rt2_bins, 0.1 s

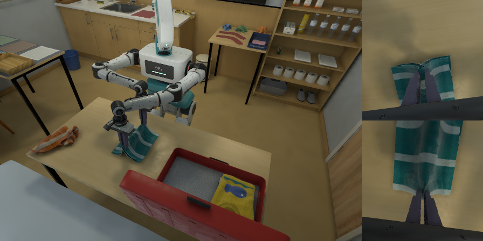R 406 14 93, 7 0 -100, -1 -100 0, 8. L 610 12 93, 8 0 -100, -1 -100 0, 12. Base. Camera 1154 561 968, -68 -27 -69, -39 92 3

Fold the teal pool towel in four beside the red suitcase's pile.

0 129 128 137 130 125 128 245 128 128 137 127 126 128 242 128 128 128
